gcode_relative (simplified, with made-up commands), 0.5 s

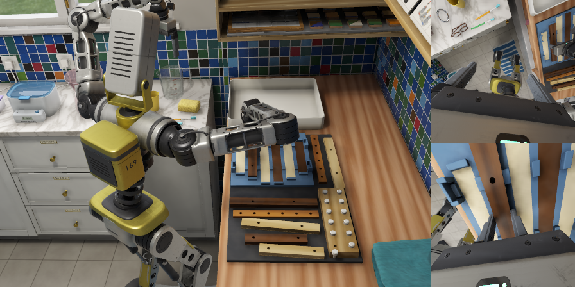R 401 -221 41, 0 0 -100, 57 -82 0, 32. L 322 112 427, 0 0 -100, 0 -100 0, 110. Base. Camera -727 -1005 1132, 61 52 -60, 62 -78 -6

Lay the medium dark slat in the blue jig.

T1 G91 G1 X0.7 Y-1.2 Z19.5 A-0.2 B0.4 C0.1 S47.5
